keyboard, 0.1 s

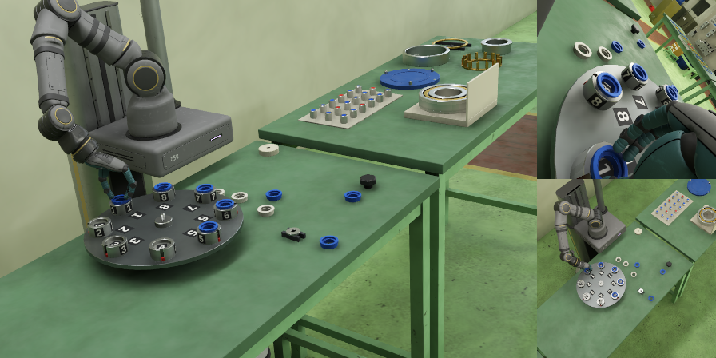R -412 690 1529, 0 100 0, 100 0 -7, 24, tips 13 21 104, 20 57 105, 6 58 105. Base. Camera 783, -4 41 91, 100 9 0

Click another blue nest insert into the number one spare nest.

> f4 x3 thumb 0 4 -1 index 0 -2 -1 middle 0 -2 -1
